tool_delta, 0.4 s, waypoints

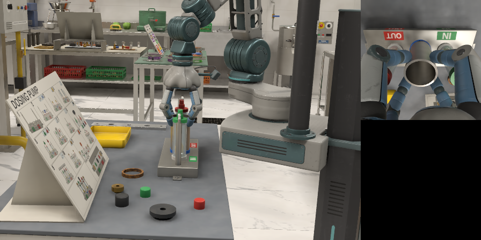R 10 332 1375, 0 100 0, -73 -1 -68, 50, tips 0 -34 157, 34 0 157, 0 34 157, -35 0 157. Base. Camera 463, 1 24 97, 100 -3 0

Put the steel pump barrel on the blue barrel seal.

R500500500500500500516t500492500i508500500m500508500r492500500 B500500500
